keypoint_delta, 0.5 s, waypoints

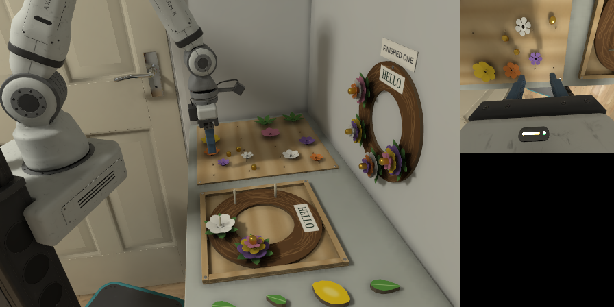R -86 427 809, 1 100 -1, 14 -1 -99, 51. Base. Camera 499, -4 50 87, 100 8 0

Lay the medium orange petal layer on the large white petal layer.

R494529565499500501501501502 B500500500
